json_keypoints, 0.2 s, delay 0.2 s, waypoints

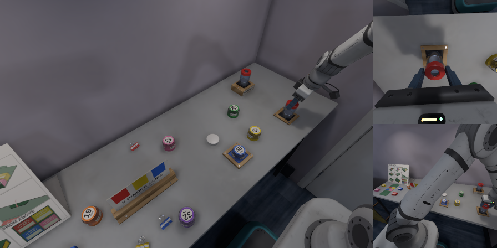R 408 -460 80, 21 0 -98, 0 100 0, 53. Camera 256 294 666, 50 -42 -75, -67 -74 -3
{"arm": {"points": [382.9, -460.6, 197.7, 407.7, -496.9, 80.1, 407.6, -423.8, 80.3]}}

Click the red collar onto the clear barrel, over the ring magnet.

{"arm": {"points": [386.7, -460.7, 198.0, 408.1, -499.7, 79.8, 408.0, -421.1, 80.0]}}
